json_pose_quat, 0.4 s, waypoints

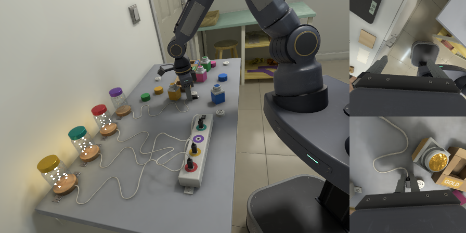R 376 -397 844, -5 0 -100, -13 -99 0, 12. L 334 338 1074, 0 0 -100, 0 -100 0, 110. Base. Camera 542 347 1296, -9 -81 -58, -95 24 -19
{"right": {"position": [0.376, -0.397, 0.844], "rotation": [0.001, -0.998, 0.063, 0.026], "gripper": 0.012}, "left": {"position": [0.334, 0.338, 1.074], "rotation": [0.000, 1.000, 0.000, -0.001], "gripper": 0.110}, "base": [0.000, 0.000, 0.000]}

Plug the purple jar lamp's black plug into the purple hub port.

{"right": {"position": [0.377, -0.390, 0.845], "gripper": 0.000}}
